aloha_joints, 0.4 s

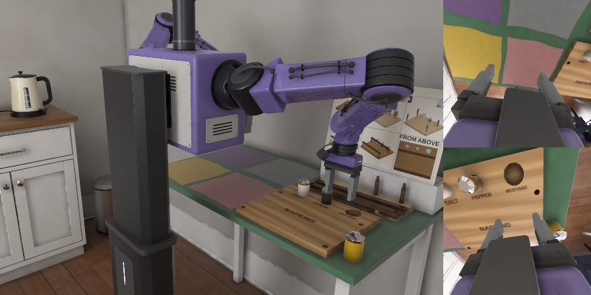R joints 133 72 22 126 -76 -71 68, 380 -317 117, 1 0 -100, 2 -100 0, 65. L joints 133 40 41 122 -51 -70 82, 419 171 212, 0 0 -100, 1 -100 0, 94. Torso joints 825. Base. Camera -561 -871 567, 62 72 -29, 76 -65 1
[2.313, 0.701, 0.708, 2.129, -0.891, -1.216, 1.432, 1.00, 2.318, 1.251, 0.381, 2.208, -1.335, -1.246, 1.179, 0.69, 0.825, 0.000, 0.000, 0.000]

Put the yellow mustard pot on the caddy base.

[2.313, 0.701, 0.707, 2.130, -0.893, -1.216, 1.432, 1.00, 2.384, 1.875, 0.437, 2.299, -1.414, -1.769, 1.098, 0.73, 0.825, 0.000, 0.000, 0.000]
